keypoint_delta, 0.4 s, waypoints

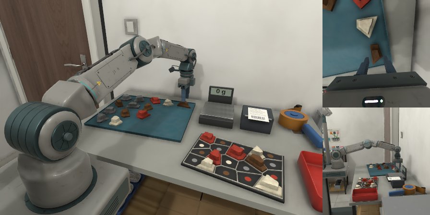R 125 397 953, 0 100 -1, 46 1 89, 43. Base. Camera 455, 0 43 90, 100 1 0

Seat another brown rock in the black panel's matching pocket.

R499527501 B500500500
